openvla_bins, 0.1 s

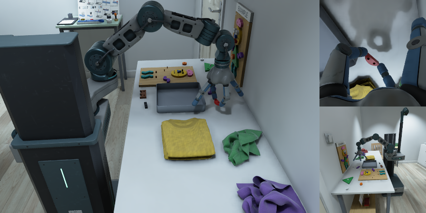R 254 -30 1117, 4 84 54, 30 50 -81, 40, tips 0 -30 157, 111 0 148, 0 30 157, -112 0 148. Base. Camera 644, -3 -84 -54

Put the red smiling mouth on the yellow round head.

120 114 140 128 131 131 41 128 128 128 126 128 129 128 128 128 130 128 129 128 128 128
